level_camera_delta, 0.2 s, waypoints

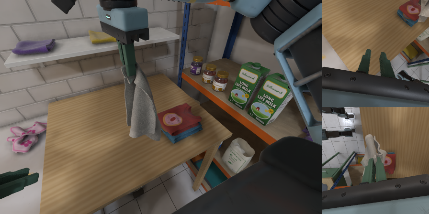R -73 152 305, 0 100 0, -62 0 78, 5. L -306 331 135, 25 68 69, 94 1 -35, 22. Base. Head -26 41. Camera 1398, 0 66 75, 100 0 0

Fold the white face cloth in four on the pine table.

R500499498500499500495 L500499498500500500500 B538479520
